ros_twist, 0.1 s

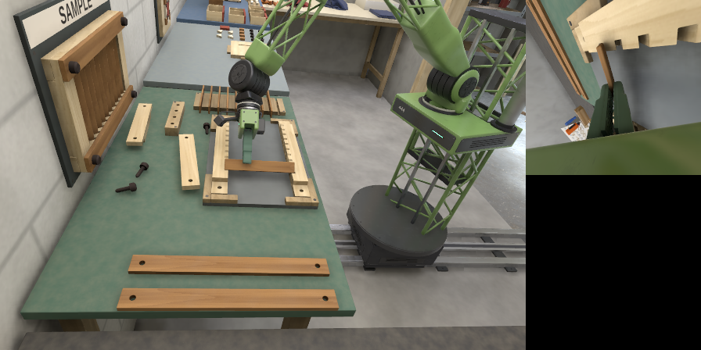R 949 225 47, 19 68 -70, -19 -68 -71, 5. Base. Camera 1204 899 564, -33 -73 -60, -94 34 11

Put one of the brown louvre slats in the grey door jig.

twist: {linear: {x: 0.000, y: 0.018, z: -0.020}, angular: {x: 0.00, y: 0.00, z: 0.00}}
gripper: {position: 0.000}
cmd_vel: {linear: {x: 0.000, y: 0.000}, angular: {z: 0.00}}
